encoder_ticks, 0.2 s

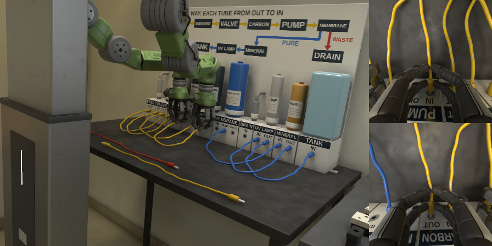R joints -20 14 24 54 36 -107 -38, 537 -24 59, 4 5 -100, -4 100 4, 0, tips 19 -5 146, 18 10 148, -18 12 146, -18 -11 146. L joints -10 5 35 52 148 108 63, 538 107 60, 4 -4 -100, 4 100 -4, 0, tips 19 7 147, 18 -9 147, -18 -11 146, -18 12 146. Torso joints 847. Base. Camera -511 -812 351, 75 63 -21, 66 -75 9
1821,2202,2318,2664,2457,827,1617,0,19,-5,146,18,10,148,-18,12,146,-18,-11,146,1933,2106,2441,2636,3727,3276,2768,0,19,7,147,18,-9,147,-18,-11,146,-18,12,146,847,0,0,2048

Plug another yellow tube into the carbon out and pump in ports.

1829,2248,2296,2628,2447,848,1599,0,19,34,114,18,-44,96,-18,-39,101,-18,39,101,1936,2155,2417,2601,3735,3259,2773,0,19,-33,114,18,44,96,-18,38,101,-18,-38,102,847,0,0,2048
